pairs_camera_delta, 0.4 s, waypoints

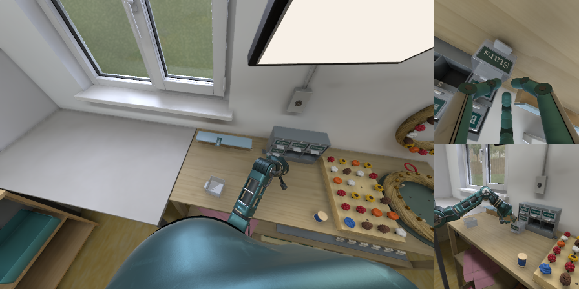R 267 92 766, 12 -2 99, -98 -16 12, 21, tips 0 -19 152, 16 9 152, -16 10 152. Base. Camera 732, 0 -62 -78

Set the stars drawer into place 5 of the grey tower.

position x=+2 y=+9 z=+28 rotation rx=-0.5 ry=+0.3 rz=+0.4 grip=+1 index index_x=+0 index_y=+0 index_z=+0 middle middle_x=+0 middle_y=+0 middle_z=+0 | base forward=+0 left=+0 turn_left=+0.0
